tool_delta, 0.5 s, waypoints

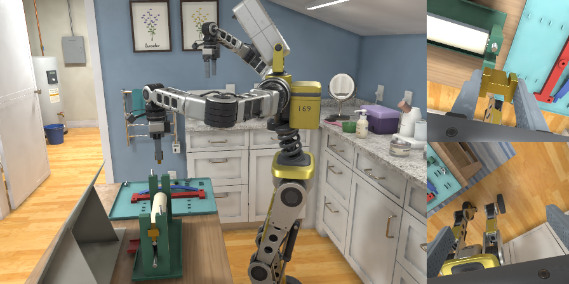R -16 153 1685, 0 100 0, 25 0 97, 110. L -195 366 1110, 0 100 0, -15 0 99, 37. Base. Camera 635, -1 28 96, 100 2 0

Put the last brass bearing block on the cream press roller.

R500500500500500500500 L505487508500500507490 B500500500
